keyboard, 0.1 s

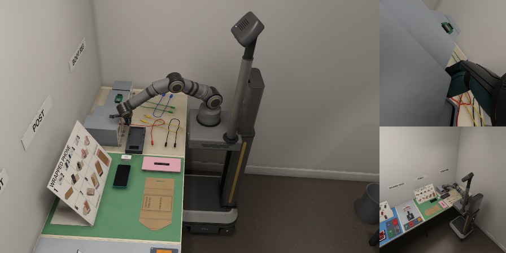R -271 1260 1485, 4 100 0, 6 -1 100, 6, tips 12 30 104, 20 49 105, 6 47 105. Base. Camera 1314, 5 65 76, 100 -8 0

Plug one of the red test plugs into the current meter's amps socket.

> a2 x6
